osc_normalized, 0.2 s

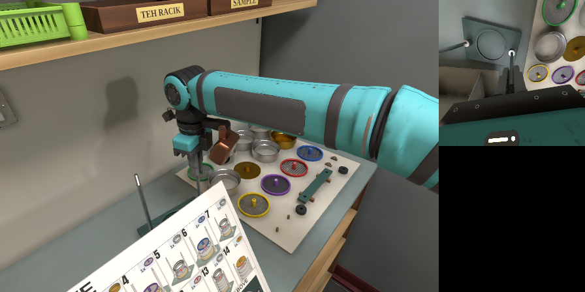R 733 195 985, 0 0 -100, 53 -85 0, 10. Base. Camera 252 413 1407, 71 -43 -56, -54 -84 -3

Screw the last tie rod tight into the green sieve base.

[0.000, 0.001, 0.003, 0.000, 0.001, 0.089, 1.00, 0.000, 0.000, 0.000]
